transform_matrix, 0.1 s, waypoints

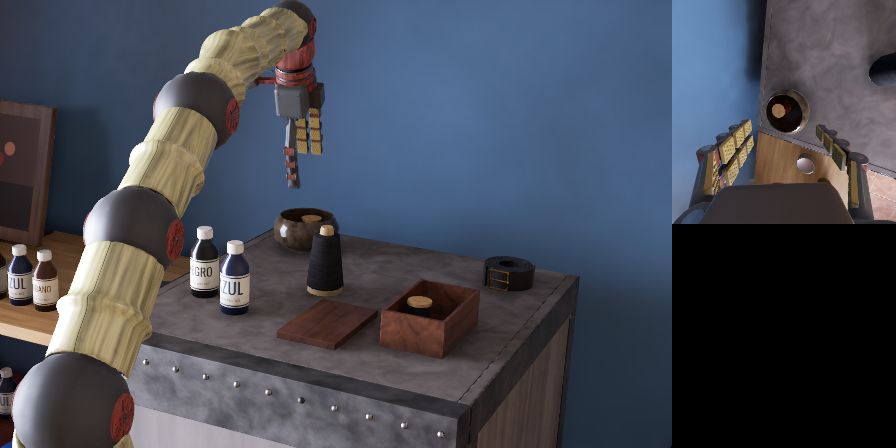R 892 156 172, 35 7 -93, -91 -19 -36, 100. Camera -861 -720 651, 87 40 -29, 43 -90 4
matrix: 0.206 -0.913 0.353 0.892 -0.979 -0.193 0.071 0.156 0.004 -0.360 -0.933 0.172; gripper: 0.100

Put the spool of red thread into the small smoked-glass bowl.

done
